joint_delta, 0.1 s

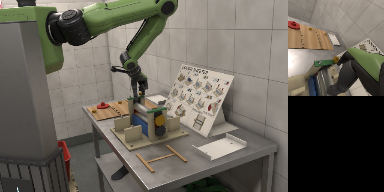R joints -55 119 139 -56 122, 376 -307 172, 3 -5 -100, 99 -10 3, 48, tips 15 4 124, 12 90 125, 6 43 74, -10 41 66. Torso joints 836. Base. Camera -808 -665 533, 92 26 -28, 25 -96 -6

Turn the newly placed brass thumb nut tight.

R497568483561554498t500501500i505496501m500500499r500500499 B500500500
